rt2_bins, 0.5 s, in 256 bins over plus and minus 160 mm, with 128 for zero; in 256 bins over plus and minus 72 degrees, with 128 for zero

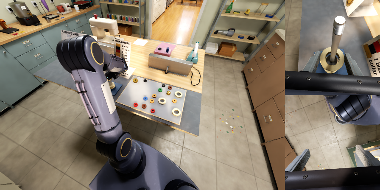R 179 -279 350, 0 0 -100, 0 100 0, 110. L 369 591 134, -2 71 -71, 100 3 -1, 57. Camera 33 44 653, 51 36 -78, 57 -82 0

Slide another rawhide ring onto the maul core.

0 128 128 128 128 128 128 0 128 128 83 128 128 128 91
